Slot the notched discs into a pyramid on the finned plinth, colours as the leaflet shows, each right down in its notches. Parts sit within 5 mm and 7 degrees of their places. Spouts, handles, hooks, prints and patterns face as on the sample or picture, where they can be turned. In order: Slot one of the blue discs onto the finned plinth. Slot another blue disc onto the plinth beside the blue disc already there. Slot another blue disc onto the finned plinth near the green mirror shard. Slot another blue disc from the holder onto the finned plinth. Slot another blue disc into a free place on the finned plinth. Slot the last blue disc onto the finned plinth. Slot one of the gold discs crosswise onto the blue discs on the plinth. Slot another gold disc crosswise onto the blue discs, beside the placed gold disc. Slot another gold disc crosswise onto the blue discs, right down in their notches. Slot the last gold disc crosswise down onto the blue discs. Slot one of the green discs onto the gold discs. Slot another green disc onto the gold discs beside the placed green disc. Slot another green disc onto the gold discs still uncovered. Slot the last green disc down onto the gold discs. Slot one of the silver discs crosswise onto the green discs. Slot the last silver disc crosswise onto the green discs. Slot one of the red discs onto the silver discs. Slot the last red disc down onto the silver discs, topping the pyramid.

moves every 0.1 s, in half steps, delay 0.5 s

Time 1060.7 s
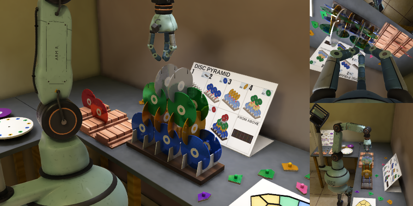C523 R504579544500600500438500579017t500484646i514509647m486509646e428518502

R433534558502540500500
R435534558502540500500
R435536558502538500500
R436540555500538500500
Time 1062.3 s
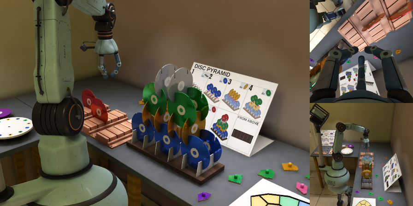C523 R447614592502600497551502586019t500483647i515509647m484509646e425521514

R491544507502512500500
R496532502
R500520500
R500510500
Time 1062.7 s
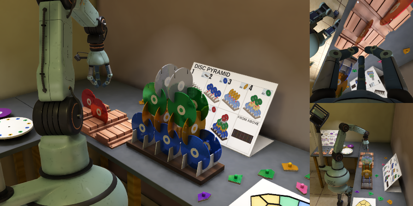C523 R440629599501600497570502571019t500483647i515509647m484509646e425525525

hold
hold
hold
R504510498500500502500
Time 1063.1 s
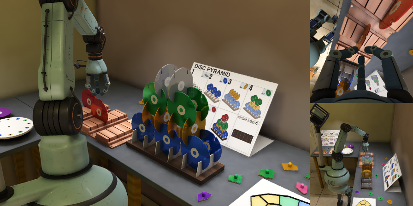C523 R439635600501600497573501569019t500483647i515509647m484509646e425527529

R504522496502500504500t500505500i496497500m504498500
R504532496502500504500
R502536498t500505500i495497500m504498500
R500530500t500505500i495497500m504497500
R498520500t500505500i495497500m504497500
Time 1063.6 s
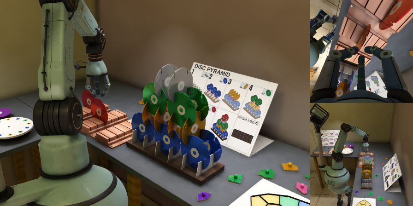C523 R439636600501600497573501569019t500483647i515509647m484509646e425527529

R500510500t500505500i495497500m504497500
R500504500t500500499i500500499m504497500
Rt500499499m505497500
Rm505496499
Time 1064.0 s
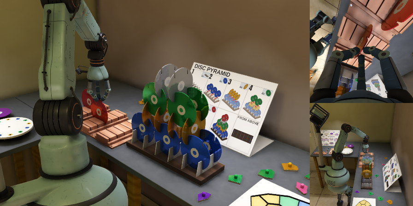C523 R439642599499600498573502569010t500488647i511506647m488507646e426529532

R500502500t500507497i493495496m505496496
Rt500516492i482489489m514491489
Rt500523487i474484481m522486481
Rt500523486i475484480m525485479
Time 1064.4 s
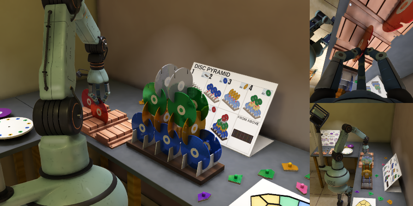C523 R439644599499600498573502569004t500489647i508506647m491505647e426529532

R500498500i475484479
R500492500m525485479
R500482500t500521487
R500464500
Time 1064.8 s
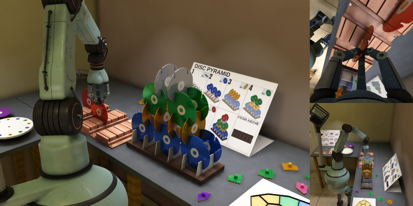C523 R439644599499600498573502569000t500491646i505504645m494504646e426529532

R500450500
R504434498
R509420493
R523410484
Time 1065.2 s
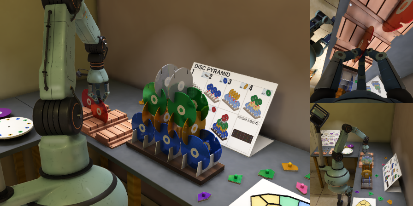C523 R439642599499600498573502569000t500492646i505504645m494504646e426528531

R536406473
R545410466498500500500
R553414462
R559420459
